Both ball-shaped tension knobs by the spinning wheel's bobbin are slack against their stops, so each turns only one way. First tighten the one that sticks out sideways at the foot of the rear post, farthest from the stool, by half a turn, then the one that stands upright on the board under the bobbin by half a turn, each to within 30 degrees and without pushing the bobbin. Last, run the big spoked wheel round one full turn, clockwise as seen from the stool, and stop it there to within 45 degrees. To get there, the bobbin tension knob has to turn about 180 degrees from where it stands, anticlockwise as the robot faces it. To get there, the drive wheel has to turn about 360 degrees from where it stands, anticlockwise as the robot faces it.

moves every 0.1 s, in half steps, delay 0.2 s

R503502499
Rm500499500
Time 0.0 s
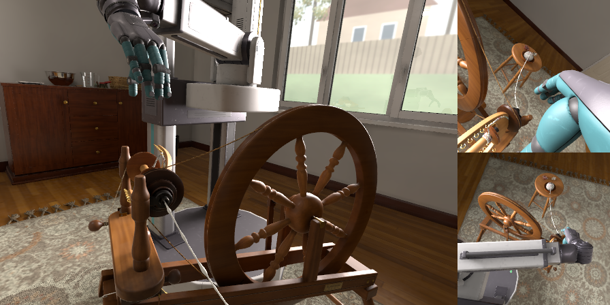C513 R462503371500600501571501430093t515490622i521603619m504605623r487605619l472601598e453456408

Ri498500500m500485501r500493502l500498501
Ri496500500m500461494r500464501l501481507
Ri495500500m501442477r501442485l504457503
Rm502447465r503438464l509439482
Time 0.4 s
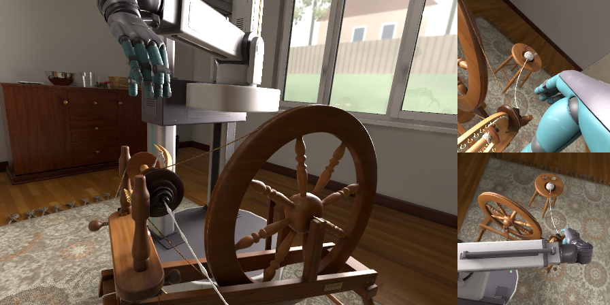C513 R463502371500600501571500430091t515490622i519603619m504590624r487595622l472597601e453456408

Rm502469470r504459461l509450468
Ri499500500m501488483r503482471l507472470
Rm501497493l503492483
hold
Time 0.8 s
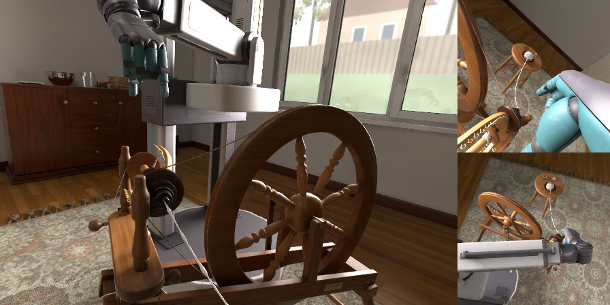C513 R463502371500600501571500430065t515490622i516603619m506538590r491532584l480534578e453456408

R494516499498502499500t500504500i500497501r500500497l501500497
R480536499495504497500t500508500i500494502
R461558502493510492500t500510500i499491503l501500499
R443576506494514486500t500511500i499490503
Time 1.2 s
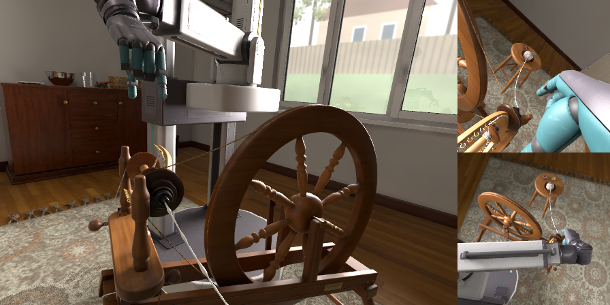C513 R461506371501600499571498429060t515494622i516601619m506537587r491532579l481533571e452459409

R433588507493516483500t500511500i499489502
R430592508492514485500t500511500i500489502
R435594508488514489500t500510500i500489501
R441598505483512493500t500508500i500490501
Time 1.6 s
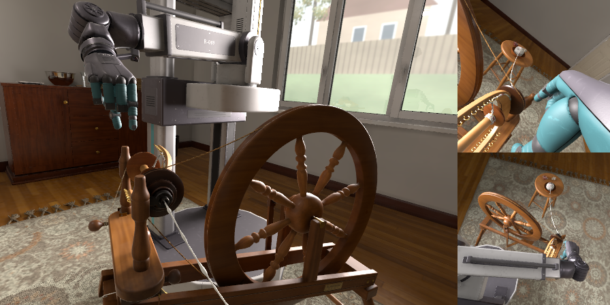C513 R448523373513599493562486423040t515507622i515588622m506537587r491532578l481533571e437476414

R444600507480512496500t500506500i500494500
R444598511480512496500t500504500i500495500
R444592520484510492500t500505500i500499500
R443582527491506484500t500497500i500499500
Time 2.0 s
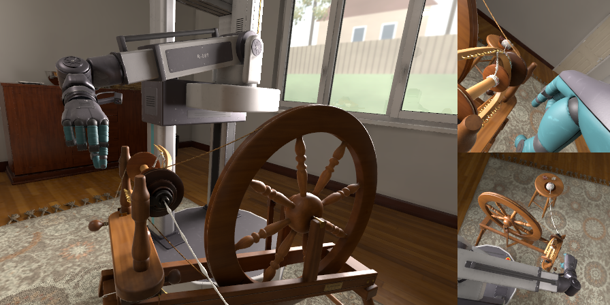C513 R435544374517596477553472420027t515515622i515578623m506537587r491532578l481533571e426498421

R444570534496502473500t501507498i501489499m500499498r500499497l501500498
R448558538498500465500t500498500i500501500m499500500r500500499l501500500
R457552538499496463500t500502500i500501500
R472548532502494467500t500505499i500495499m500499500l501500500
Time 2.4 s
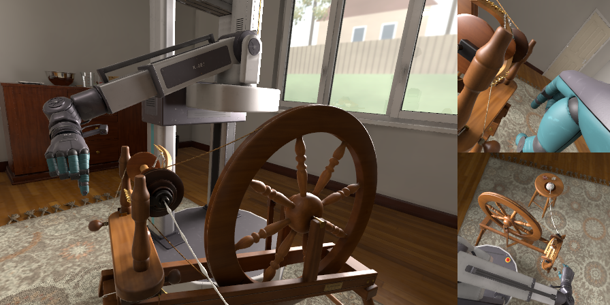C513 R424559381534590471544458421020t516519621i516572623m506536586r491531577l482532570e410518428

R490544519501494476500t500501500i500501500m500500501l500500501
R505540507502496488500
R509530500
R506514497501500498500
